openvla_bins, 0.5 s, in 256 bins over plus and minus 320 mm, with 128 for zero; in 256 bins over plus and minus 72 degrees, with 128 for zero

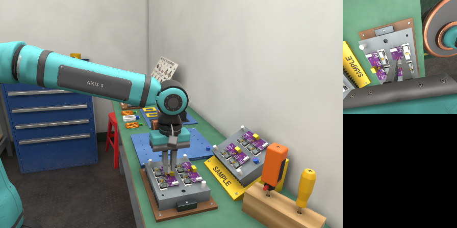R -8 163 720, -3 93 37, -95 8 -29, 11. Base. Camera 497, 3 -93 -36

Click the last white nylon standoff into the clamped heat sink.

124 142 116 128 128 128 1 128 128 128
